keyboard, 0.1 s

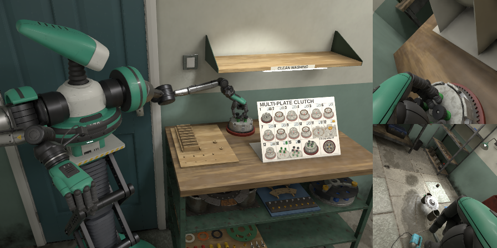R -252 523 566, 10 99 -9, 80 -13 -58, 5, tips 15 32 125, 16 61 126, 7 43 74, -10 40 66, -21 39 59. L 301 697 1516, 0 100 0, -100 0 -1, 25, tips 15 -26 124, 24 -67 125, 6 -66 125, -10 -40 66, -21 -39 59. Base. Camera 801, 0 44 90, 100 0 0

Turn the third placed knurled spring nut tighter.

L> r3 q1
